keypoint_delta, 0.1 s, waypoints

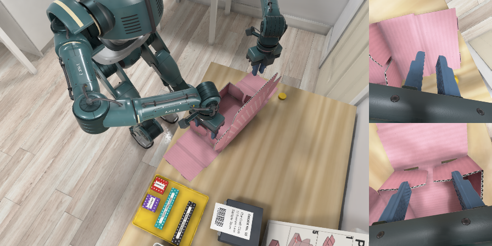R 45 783 387, 2 100 -1, -72 2 69, 62. L 254 768 627, 0 100 -1, 93 1 36, 19. Base. Camera 865, -3 88 47, 100 4 0

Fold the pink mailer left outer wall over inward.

R502509497500501498494499505 L558551527480499509525501508 B500500500
